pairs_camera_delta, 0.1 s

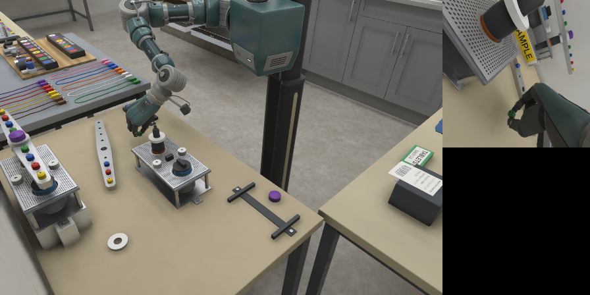R -276 -51 1094, -32 52 79, -69 45 -57, 4, tips 16 32 125, 16 58 127, 6 44 66, -10 42 59, -21 41 53. Base. Camera 1458, -1 -80 -60

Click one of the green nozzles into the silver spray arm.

position x=+13 y=+0 z=+20 rotation rx=+0.7 ry=+3.2 rz=+2.4 grip=-4 thumb thumb_x=+2 thumb_y=+11 thumb_z=-3 index index_x=+2 index_y=-12 index_z=-4 middle middle_x=+0 middle_y=+0 middle_z=-3 ring ring_x=+0 ring_y=+1 ring_z=-3 little little_x=+0 little_y=+1 little_z=-2 | base forward=+0 left=+0 turn_left=+0.0
